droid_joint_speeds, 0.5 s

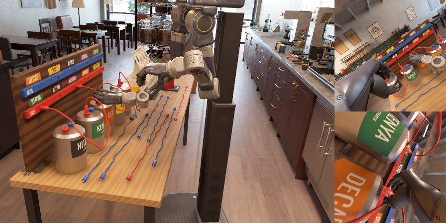R joints -24 10 -27 56 -103 -63 38, 526 -59 229, 70 -71 -4, 71 69 14, 28, tips 15 26 124, 21 68 125, 4 68 125, -12 68 121, -27 70 109. L joints 7 -13 61 127 83 -105 -58, 292 276 397, 37 -31 -87, -78 41 -48, 26, tips 15 -26 124, 21 -68 125, 4 -67 125, -13 -68 121, -27 -69 109. Torso joints 826. Base. Camera 358 1385 734, -13 -92 -37, -99 12 4

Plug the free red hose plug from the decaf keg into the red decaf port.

[-0.21, -0.13, -0.03, 0.69, 0.56, -0.09, -0.51, 0.73, 0.000, 0.000, 0.000, 0.000, -0.002, 0.000, 0.000, -0.002, 0.000, 0.000, 0.000, 0.000, 0.000, 0.000, 0.000, 0.00, 0.00, 0.00, 0.00, 0.00, 0.00, 0.00, 0.72, 0.000, 0.000, 0.000, 0.000, 0.000, 0.000, 0.000, 0.000, 0.000, 0.000, 0.000, 0.000, 0.000, 0.000, 0.000, 0.000, 0.000, 0.000, 0.000]
